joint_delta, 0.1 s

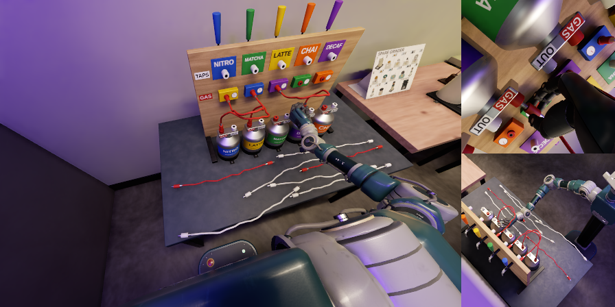R joints 3 62 -23 85 -79 -30 49, 595 -528 229, 65 -75 10, 76 65 -2, 11, tips 15 35 123, 24 61 125, 6 60 124, -10 43 56, -22 41 51. Torso joints 730. Base. Head -16 56. Camera 120 -26 720, 54 -15 -83, -28 -96 0

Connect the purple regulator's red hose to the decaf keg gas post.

R504492495489484499511489t500530485i497483493m499487494r500500500l501500501 B500500500
